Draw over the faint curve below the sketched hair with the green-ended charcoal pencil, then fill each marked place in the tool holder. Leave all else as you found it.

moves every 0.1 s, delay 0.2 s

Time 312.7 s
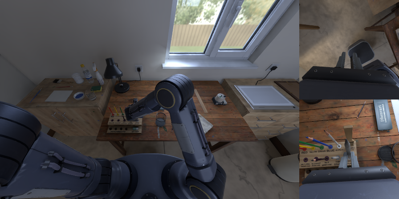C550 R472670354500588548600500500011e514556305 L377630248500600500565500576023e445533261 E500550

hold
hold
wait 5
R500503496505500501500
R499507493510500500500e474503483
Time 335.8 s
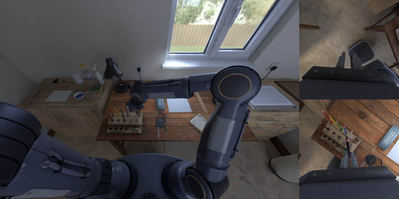C550 R471635343480594527579499561007e550547303 L377630248500600500565500576023e444533261 E500550

R475495476512524505500
R474506485510520504500
R472521499506512503500
R470534511503505501500
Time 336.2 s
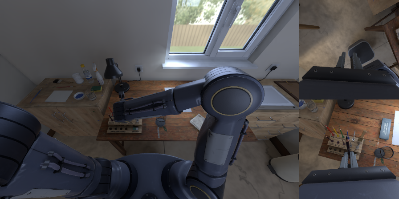C550 R460632332486585550596499528007e536541290 L377630248500600500565500576023e444533261 E500550

R470542519501502501500
R469544520
R469544521
R470542520
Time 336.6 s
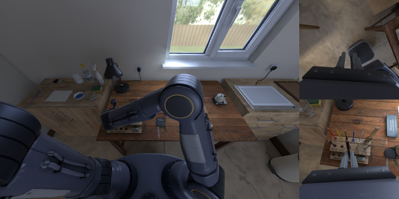C550 R447648337489583555598500520007e515548293 L377630248500600500565500576023e445533261 E500550

R474539522502500501500
R482530522504500501500
R488521521506499502500
R494513518506499502500e488516503
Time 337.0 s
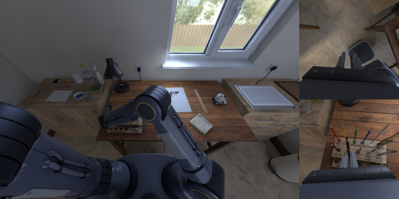C550 R435665346489582557598499520007e499563299 L377630248500600500565500576023e445533261 E500550

R498507512504500501500
R500504508503500501500
hold
R501500500
